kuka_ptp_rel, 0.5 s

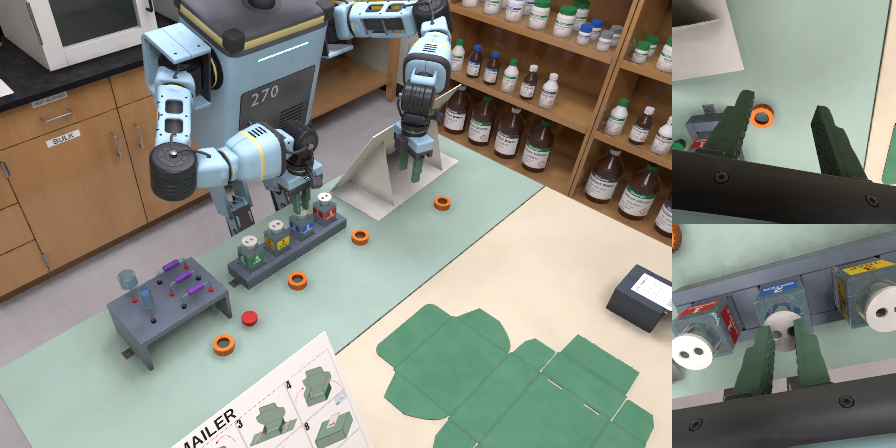R joints 91 41 -92 126 76 -87 86, 341 -146 124, 0 0 -100, -2 -100 0, 18. L joints 119 20 -113 87 -74 74 -47, 501 89 205, 0 0 -100, 94 -33 0, 50. Torso joints 493. Base. Camera 1202 -889 1044, -53 54 -65, 70 71 2

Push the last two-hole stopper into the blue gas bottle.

R: PTP_REL {A1 5.06, A2 7.04, A3 2.76, A4 3.10, A5 6.71, A6 -2.22, A7 -4.65}
R: GRIP(50.1)
L: PTP_REL {A1 0.10, A2 0.06, A3 -0.02, A4 0.45, A5 -0.08, A6 -0.08, A7 0.37}
